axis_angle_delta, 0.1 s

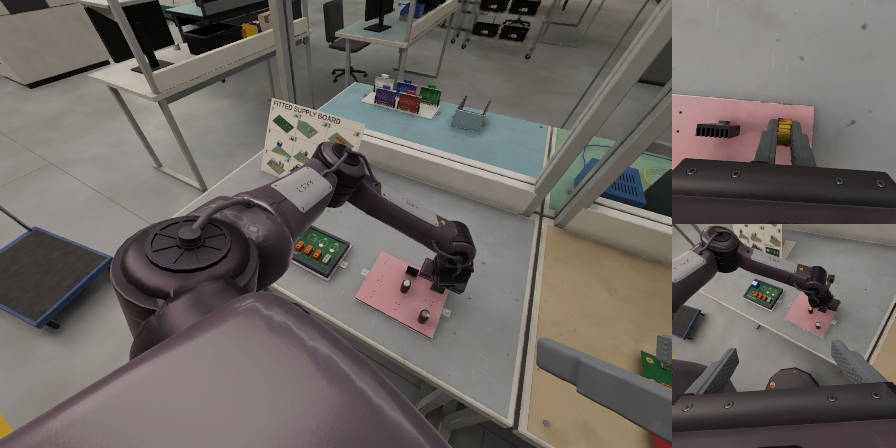R 303 -20 532, 21 64 -74, 83 -52 -22, 110. L 578 195 44, 40 16 -90, 38 -93 0, 14. Base. Camera 104 62 741, 40 53 -75, 79 -61 0

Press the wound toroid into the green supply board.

right position: 0.0 0.0 0.0; rotation: -0.48 -0.87 0.02 0.1
left position: 0.0 0.0 2.4; rotation: -0.64 -0.63 0.43 0.1; gripper: 0.0
base: 0.0 0.0 0.0
